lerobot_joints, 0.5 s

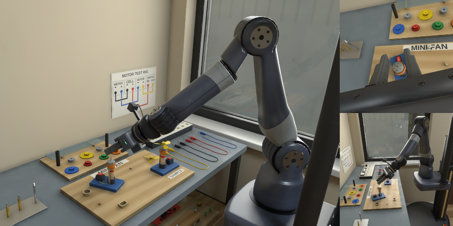R joints -41 28 104 86 -20 112, 513 295 150, 76 21 -61, 25 -97 -3, 30. Torso joints 463. Base. Camera -148 860 586, 57 -75 -33, -78 -62 6
{"j1.pos": -40.9, "j2.pos": 28.0, "j3.pos": 103.8, "j4.pos": 86.4, "j5.pos": -19.6, "j6.pos": 111.7, "grip.pos": 27, "t1.pos": 463.4, "forward.pos": 0.0, "left.pos": 0.0, "turn_left.pos": 0.0}

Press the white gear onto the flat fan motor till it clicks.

{"j1.pos": -19.2, "j2.pos": 33.3, "j3.pos": 97.8, "j4.pos": 75.3, "j5.pos": 17.1, "j6.pos": 87.0, "grip.pos": 27, "t1.pos": 463.4, "forward.pos": -0.1, "left.pos": 0.2, "turn_left.pos": 0.0}
